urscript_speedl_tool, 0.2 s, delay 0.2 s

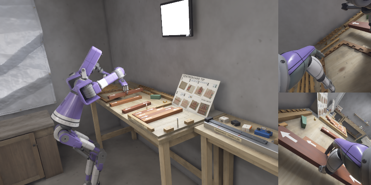R -199 623 2175, 0 100 1, 50 0 -87, 25, tips 15 19 124, 15 75 125, 6 43 64, -10 42 57. L -409 551 2412, 0 100 0, -87 0 -48, 96, tips 15 12 123, 21 -106 124, 4 -106 125, -13 -107 122. Base. Camera 703, -3 28 96, 99 10 0

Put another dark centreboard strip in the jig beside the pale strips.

speedl(in_tool([0.000, -0.001, -0.071, 0.00, 0.00, 0.00]), a=5) # right
rq_move(227) # right
set_thumb([0.000, 0.000, 0.000]) # right
set_index([-0.001, 0.005, 0.000]) # right
set_middle([0.000, 0.004, -0.005]) # right
set_ring([0.000, 0.000, 0.000]) # right
speedl(in_tool([0.000, 0.000, 0.000, 0.00, 0.00, 0.00]), a=5) # left
rq_move(0) # left
set_thumb([0.000, 0.000, 0.000]) # left
set_index([0.000, 0.000, 0.000]) # left
set_middle([0.000, 0.000, 0.000]) # left
set_ring([0.000, 0.000, 0.000]) # left
set_base([0.000, 0.000, 0.00])
